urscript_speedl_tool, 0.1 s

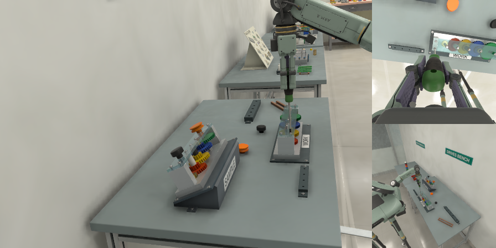R 288 297 1188, 0 100 -1, 17 0 98, 33. Base. Camera 568, -4 32 95, 99 11 0

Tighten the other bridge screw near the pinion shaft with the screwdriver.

speedl(in_tool([-0.001, 0.001, -0.030, 0.00, -0.01, -0.21]), a=5)
rq_move(254)
set_base([0.000, 0.000, 0.00])
